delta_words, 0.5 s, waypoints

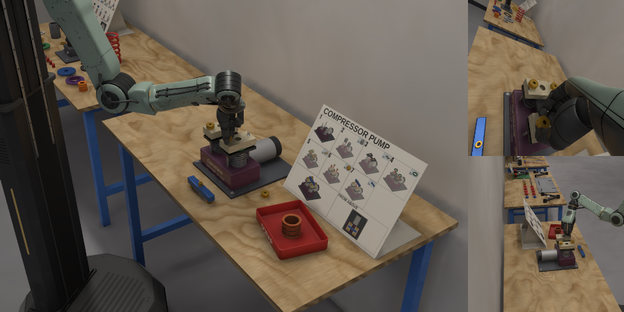R -26 911 1550, 0 100 0, 9 0 100, 22, tips 19 35 149, 31 76 150, 8 76 151, -13 48 80. Base. Camera 1103, 0 54 84, 100 1 0

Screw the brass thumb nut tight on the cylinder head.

R left 1 down 1 cw 45 close 19t502518494i499490497m499489496r500500494 B500500500
